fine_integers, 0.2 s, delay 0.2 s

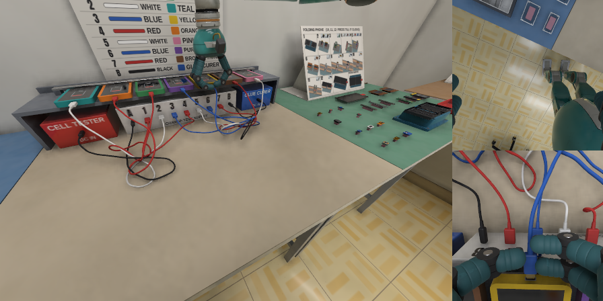R 534 -383 111, -1 -4 -100, 31 95 -4, 5, tips 0 -10 128, 12 10 129, -12 14 130. L 346 331 490, 0 0 -100, 0 -100 0, 126, tips 0 75 145, 12 -74 147, -12 -74 147. Base. Head -46 39. Camera 168 -61 258, 54 -56 -63, -72 -70 0
53421,-38291,11084,4918,31018,-625,509,0,-1021,12761,1151,1025,12925,-1152,1372,13039,34589,33061,49035,-31401,-2,3,12610,0,7514,14544,1152,-7408,14653,-1151,-7407,14654,0,0,0,-8005,6823

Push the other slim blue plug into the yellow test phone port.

54053,-38567,11026,4903,31007,-625,0,0,276,11838,1151,-14,12270,-1152,-36,12269,34599,33053,49032,-31402,-1,4,12610,0,7515,14544,1152,-7408,14653,-1152,-7407,14654,-4,-2,0,-7982,6823
